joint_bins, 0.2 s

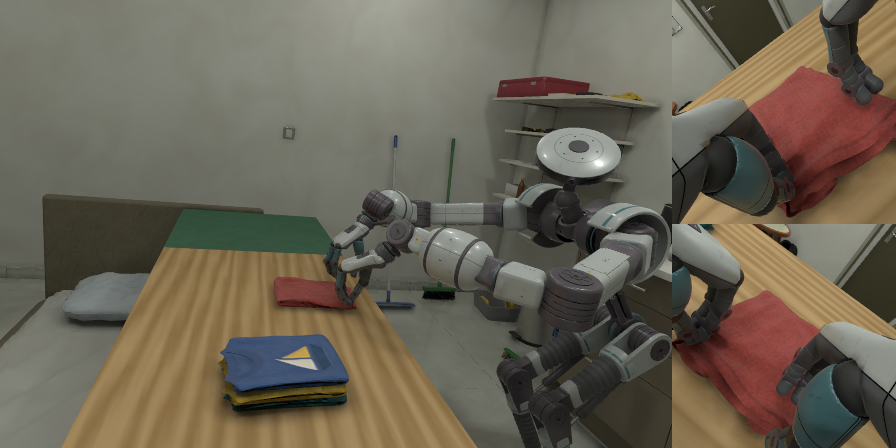R joints 112 37 -69 95 58 -74 44, 871 -88 57, -4 6 -100, 98 20 -3, 41, tips 20 27 153, 30 89 155, 6 88 155. L joints 116 37 -79 95 55 -65 49, 887 69 33, 4 -5 -100, -97 22 -5, 0, tips 22 -56 152, 26 -68 154, 6 -61 153. Torso joints 274. Base. Camera 1239 1314 551, -22 -95 -22, -97 19 11

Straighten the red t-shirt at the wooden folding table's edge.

128 128 128 128 129 126 128 88 128 128 128 128 128 128 128 128 128 128 128 128 128 128 127 128 0 128 128 128 128 128 128 128 128 128 128 128 128 128
